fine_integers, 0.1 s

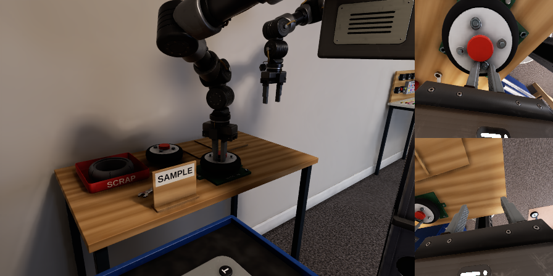R 440 -299 1066, 0 0 -100, -26 -96 0, 70. L 445 74 913, -1 0 -100, -99 -11 1, 19. Base. Camera -46 770 1255, 59 -75 -30, -79 -62 1
44008,-29938,106649,31132,-4173,-3,7015,44549,7370,91284,23404,-20888,-63,1854,0,0,0

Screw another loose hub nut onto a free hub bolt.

44001,-29977,106638,31136,-4163,-5,7015,44487,7297,92469,23404,-20894,-57,1854,0,0,-3
